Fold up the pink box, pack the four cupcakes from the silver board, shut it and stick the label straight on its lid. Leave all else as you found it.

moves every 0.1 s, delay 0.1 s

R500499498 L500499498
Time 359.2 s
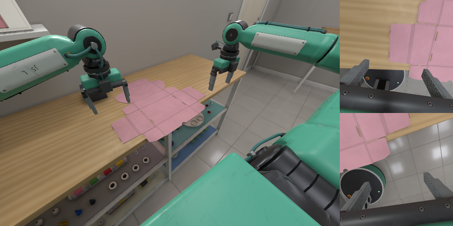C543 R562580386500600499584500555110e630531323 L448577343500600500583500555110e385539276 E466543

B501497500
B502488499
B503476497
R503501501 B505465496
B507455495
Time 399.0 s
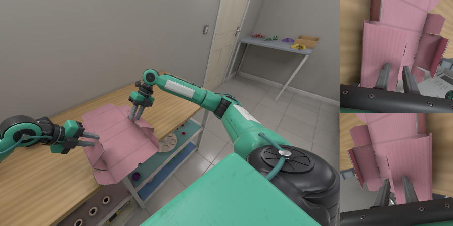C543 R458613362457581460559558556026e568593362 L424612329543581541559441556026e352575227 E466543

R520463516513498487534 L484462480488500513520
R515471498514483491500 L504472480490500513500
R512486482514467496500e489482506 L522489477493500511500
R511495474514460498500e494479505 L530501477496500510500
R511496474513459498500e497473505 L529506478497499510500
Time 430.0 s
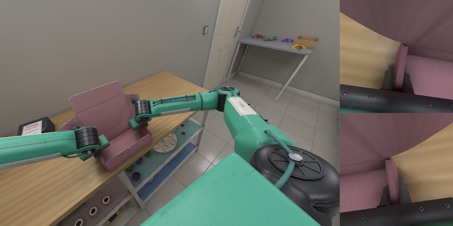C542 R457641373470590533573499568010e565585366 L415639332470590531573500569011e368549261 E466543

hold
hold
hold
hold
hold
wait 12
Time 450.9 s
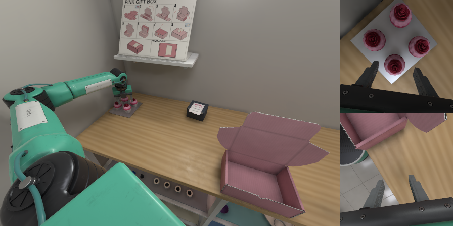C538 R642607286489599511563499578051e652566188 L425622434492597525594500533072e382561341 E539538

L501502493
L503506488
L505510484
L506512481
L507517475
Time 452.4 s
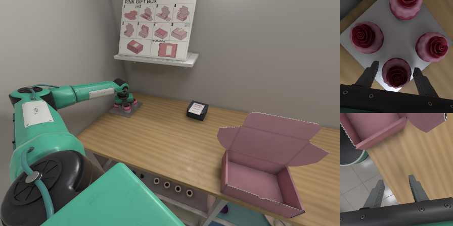C538 R642607286489599511563499578051e652566188 L425637434492597524594500533072e383562342 E539538

hold
hold
L500498498500500501497
L500498498500500501496
hold
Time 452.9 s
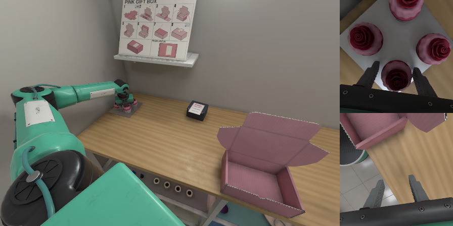C538 R642607286489599511563499578051e652566188 L424638435491597524594500533068e384562343 E539538

L500498499500500500497
hold
L500499499500500500497
hold
L500499499500500500497
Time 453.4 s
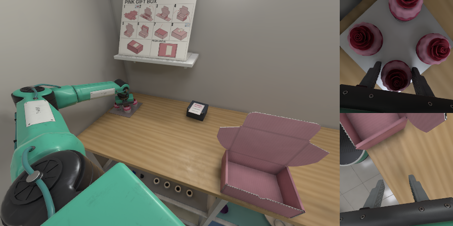C538 R642607286489599511563499578051e652566188 L424639435491597524594501533062e384562343 E539538

hold
L500498498500500500497
hold
L500498499501500500497
hold
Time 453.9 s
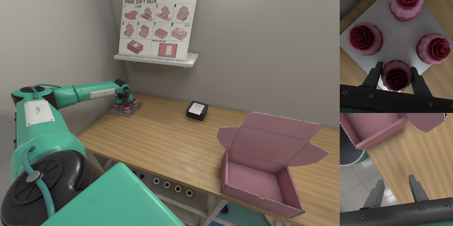C538 R642607286489599511563499578051e652566188 L424638435491597524594501533054e384562343 E539538

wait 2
L500498498500500500497
L500498498500500500496
L500498499500500500509
L500499499500500500497
hold
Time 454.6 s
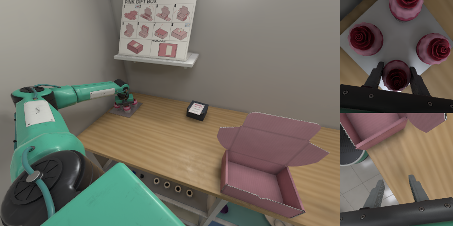C538 R642607286489599511563499578051e652566188 L424638435491597524594500533051e384562343 E539538

hold
hold
L501491496
L502481493
L504469491
L506462489
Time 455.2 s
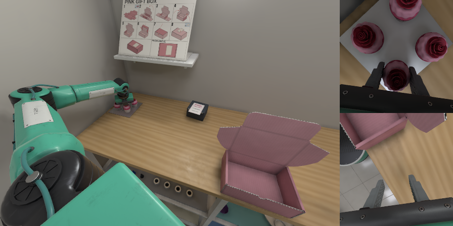C538 R642607286489599511563499578051e652566188 L425636434491597524594500533049e383562342 E539538

L512461485500501500497
L520466479500502500496
L529476471500504500509
L536485465500505500497
L542492460499506500500
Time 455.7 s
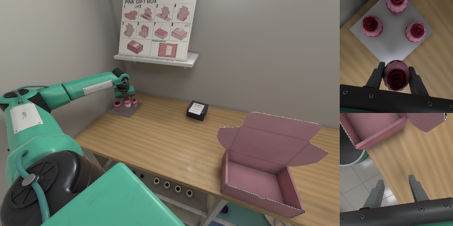C538 R642607286489599511563499578051e652566188 L433618425492596525595500530047e379562338 E539538

L546496458499507499500
L547498456500507499496
L547498456500507500509
L547498456499507500497
L547498456499507500496
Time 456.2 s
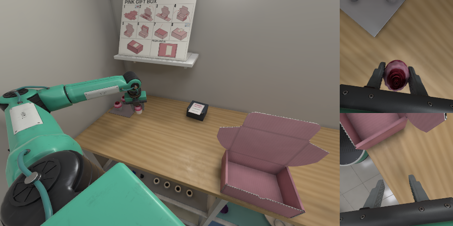C538 R642607286489599511563499578051e652566188 L456616403495596526598500519046e380562339 E539538

Re501500501 L547498456499507499509e519492520
Re501500501 L547498456500507499497e523489522
L547498456500507500500e529488526
L546498456499507500509e535489528
L546498457499507500500e540487529
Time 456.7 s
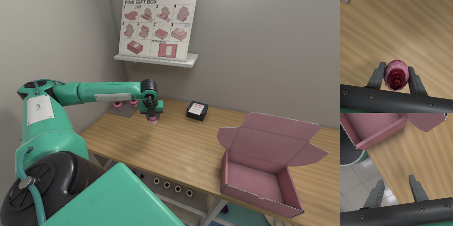C538 R642607286489599511563499578051e652567188 L481615380498596527600500506044e391558349 E539538

L547498456500507499497e544484529
L546498456500507499509
L546497456499507500500
L547498456499507500500
L547498457499507499497e566487521
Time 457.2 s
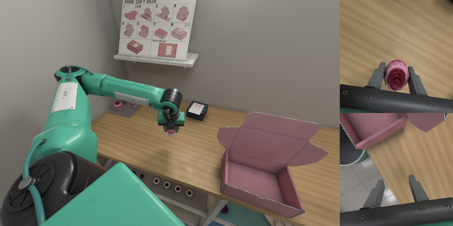C538 R642607286489599511563499578051e652566188 L505614358501596526600501493044e415550364 E539538

L548498459500507499496e568487517
L549498461500507499509e573491511
L551499463499507500500e574495506
L553499466499508500509e573495500
L554499468500508499500e570496495
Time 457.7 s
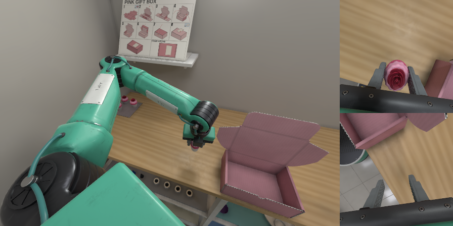C538 R641607286489599511563499578051e652566188 L528614338504597526598501482043e452544372 E539538

L554499470500507499500e564498492
L555499474500506499500e561501488
L557500478500505499500e559503484
L558500483500504499500e554504482
L560500487500503499500e550505480
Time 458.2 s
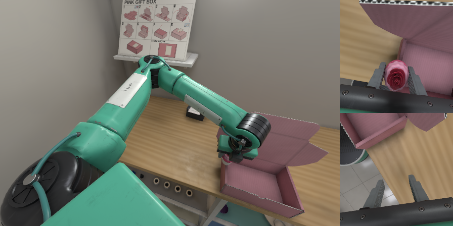C538 R641607286489599511563499578051e652566188 L561614322507597525595501469044e487543367 E539538

L560500490500502499500e547506478
L558502492e545508476
L552508493500501499500e539511477
L544517494
L530529497500501499500
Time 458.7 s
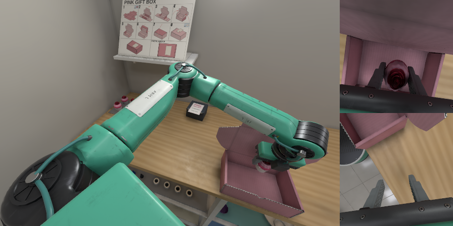C538 R641607286489599511563499578051e651566188 L592616316508597524594501466044e512547354 E539538

L518537499
L507540501
L501537502
L498527502
L498516501
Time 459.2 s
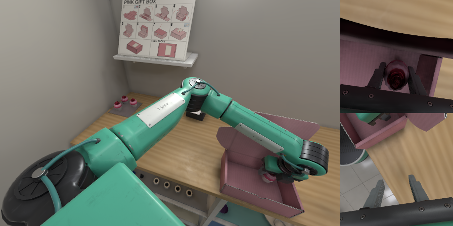C538 R641607286489599511563499578051e651566188 L602634314508597524594500465044e521558349 E539538

L498506500
hold
hold
hold
L498500501500500500525
hold
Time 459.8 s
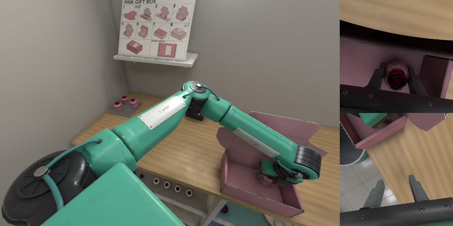C538 R641607286489599511563499578051e651566188 L602639314509597524594500465044e521560349 E539538

hold
L499499500
L499493499
L498482498
L496469498
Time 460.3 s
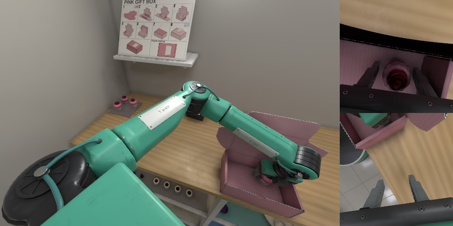C538 R641607286489599511563499578051e651566188 L602638314509597524594500465068e521560349 E539538

L493460497
L485458498500500500504
L474462501
L461473506500499500500
L448486510
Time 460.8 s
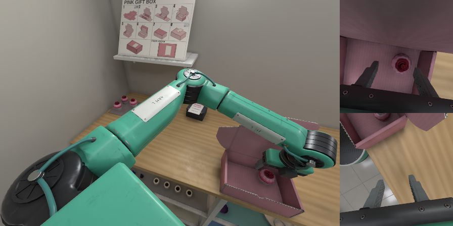C538 R641607286489599511563499578051e651566189 L597621314509597524594500465072e515549353 E539538

L439495513500498500500
L435500514
L434502516500497501500
L435502519500496501500e445497520
L437501523500495501500
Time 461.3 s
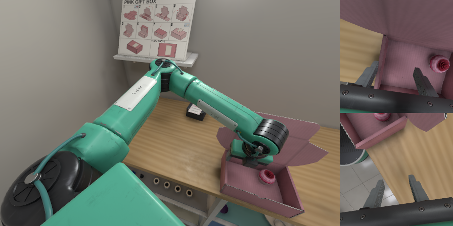C538 R641607286489599511563499578051e652566188 L565616320509597525595500468072e491545366 E539538

L437500527500494501500
L438501531500493501500
L439501534500492500500
L441500535500491500500e424503499
L442500536500492501500
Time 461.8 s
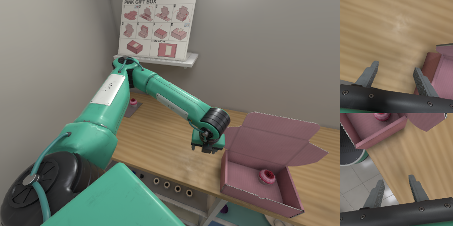C538 R641607286489599511563499578051e652566188 L534617335506597525598499479072e455546372 E539538

L444500537500492501500
L444500540500492501500
L445500541500493501500
L446500541500493501500
L445500541501493500500e439513466
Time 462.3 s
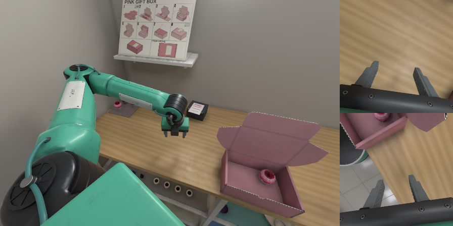C538 R641607286489599511563499578051e652566188 L505617355502597525600500493072e414551364 E539538

L446500540501493500500
L447500540501493501500
L447500541500493501500
L446500540500493501500
L446499540501493500500
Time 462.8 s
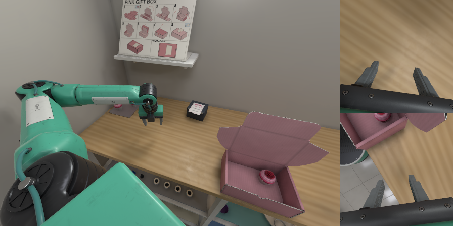C538 R642607286489599511563499578051e652566188 L479617375499597526600500504072e386560345 E539538

L446499540501493500500
L447499540501493501500
L448499540501493501500e490508484
L448500540500493500500
L447499541500493500500
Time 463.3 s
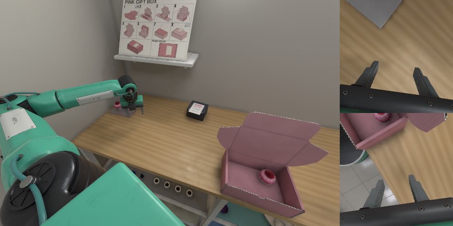C538 R642607286489599511563499578051e652567188 L448618399495597525598500518072e374565331 E539538

L447499540501493501500
L450501539501493501500
L454506536501494501500e504500505
L462513530501495501500
L472520522501496500500
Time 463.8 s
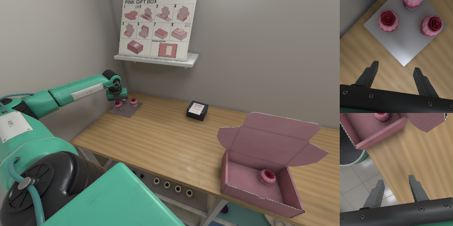C538 R642607286489599511563499578051e652567188 L421620420492597524595500530072e373566329 E539538

L482525513
L493525506
L499518502
hold
hold
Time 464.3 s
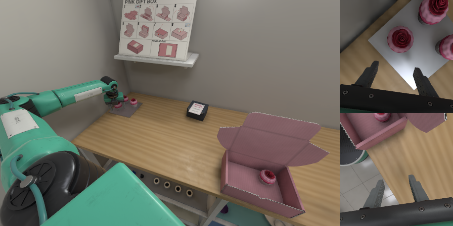C538 R642607286489599511563499578051e652566188 L412632427492597524594500533072e375565331 E539538

L500498498
hold
hold
L498500506
L494501514
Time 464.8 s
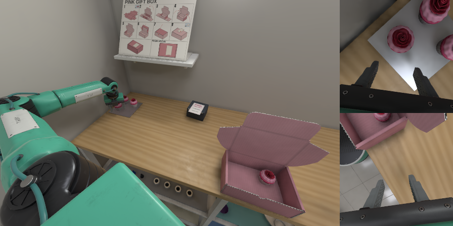C538 R642607286489599511563499578051e652566188 L412632427492597524594500533072e375565331 E539538

L492503519
L492505521501499500500
L492507521
L493508519
L495508515
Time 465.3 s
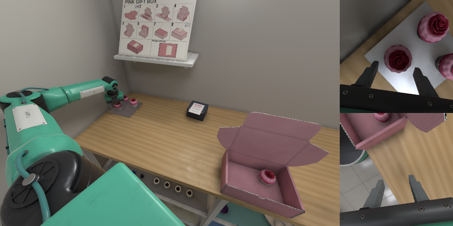C538 R642607286489599511563499578051e652566188 L409634436492597524594500534072e380563338 E539538

L496507509
L498503503
L499500500
hold
L500499499500500501497
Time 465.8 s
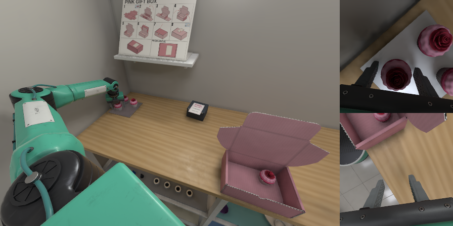C538 R642607286489599511563499578051e652566188 L406638442491597524594500534072e383562342 E539538

L500499498500500501496
hold
L500498498500500500497
hold
L501498499500500500497
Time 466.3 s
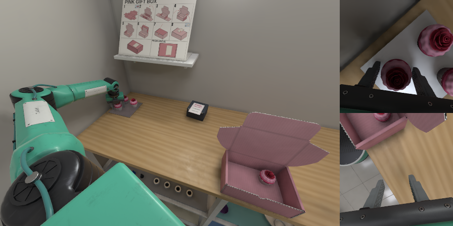C538 R642607286489599511563499578051e652566188 L406639442491597524594501534065e384562342 E539538

hold
L500498499500500500497
hold
L500498499501500500497
hold
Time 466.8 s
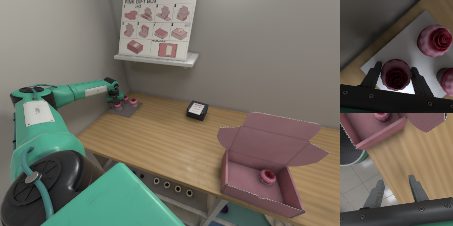C538 R642607286489599511563499578051e652566188 L406638442491597524594501534059e384562343 E539538

L500499498500500500497
hold
hold
L500499499500500500497
hold
hold
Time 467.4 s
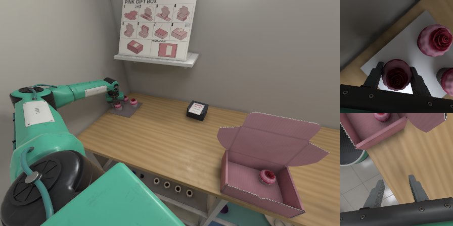C538 R642607286489599511563499578051e652566188 L406638442491597524594500534053e384562342 E539538

hold
L503493494500501500497
L506487487500501500496
L510482477500501500500
L515481468500502499500
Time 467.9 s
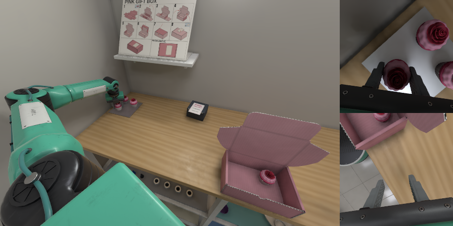C538 R642607286489599511563499578051e652566188 L408635439491597524594501533049e382562340 E539538

L524484460500503499500
L532487456500504500500e485509479
L539489456500505500500e490510484
L544491458500505500497
L548492461500506500496
